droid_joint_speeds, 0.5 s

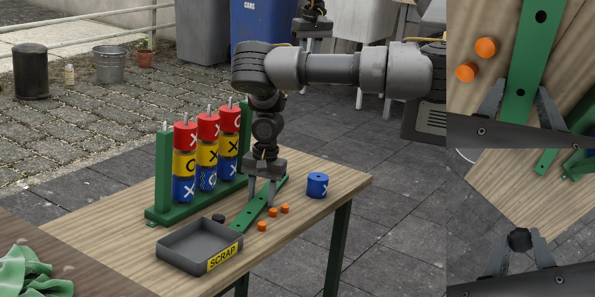R joints 134 31 -125 123 -62 25 -134, 445 -233 328, 0 0 -100, 75 66 0, 29. L joints 85 6 -121 94 -59 -7 86, 461 74 16, 0 0 -100, 100 -3 0, 44. Torso joints 728. Base. Camera 56 1536 783, 31 -87 -38, -93 -36 6

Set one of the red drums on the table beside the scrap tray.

[0.00, 0.00, 0.00, 0.00, 0.00, 0.00, 0.00, 0.83, 0.03, 0.01, 0.02, 0.05, -0.02, 0.01, 0.03, 0.44, 0.000, 0.000, 0.000, 0.000]
